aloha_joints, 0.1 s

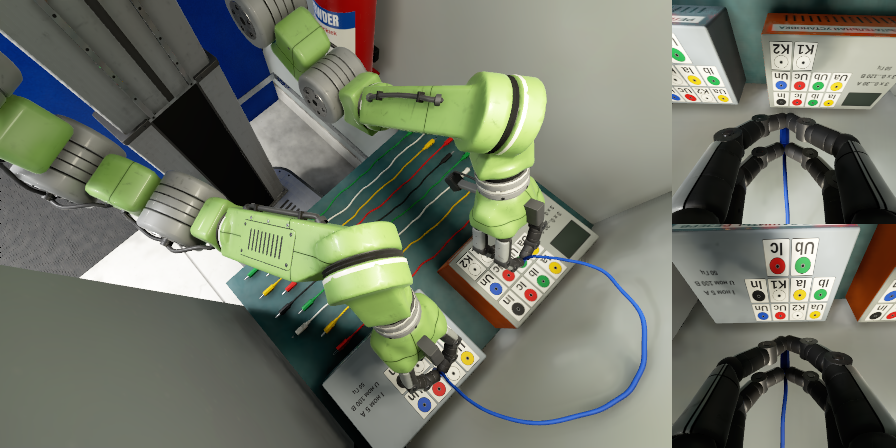R joints -18 3 62 58 22 -110 -34, 654 -70 240, 56 -7 -83, 11 99 0, 0, tips 18 -2 146, 18 6 148, -18 9 145, -18 -7 144. L joints -5 7 47 75 40 -118 -51, 656 142 240, 54 -6 -84, 11 99 0, 0, tips 18 6 144, 18 -3 143, -18 -7 145, -18 9 145. Torso joints 757. Base. Camera 542 -99 746, -24 19 -95, 76 65 -6
[-0.091, 0.125, 0.819, 1.309, 0.705, -2.055, -0.896, 0.00, 0.018, 0.006, 0.144, 0.018, -0.003, 0.143, -0.018, -0.007, 0.145, -0.018, 0.009, 0.145, -0.321, 0.054, 1.077, 1.006, 0.380, -1.922, -0.585, 0.00, 0.018, -0.002, 0.146, 0.018, 0.006, 0.148, -0.018, 0.009, 0.145, -0.018, -0.007, 0.144, 0.757, 0.000, 0.000, 0.000]

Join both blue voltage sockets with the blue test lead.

[-0.106, 0.199, 0.770, 1.234, 0.668, -2.010, -0.913, 0.00, 0.018, -0.028, 0.117, 0.018, 0.041, 0.101, -0.018, 0.042, 0.099, -0.018, -0.040, 0.100, -0.237, 0.128, 1.008, 0.955, 0.382, -1.838, -0.686, 0.00, 0.018, 0.036, 0.114, 0.018, -0.047, 0.094, -0.018, -0.038, 0.103, -0.018, 0.039, 0.102, 0.757, 0.000, 0.000, 0.000]
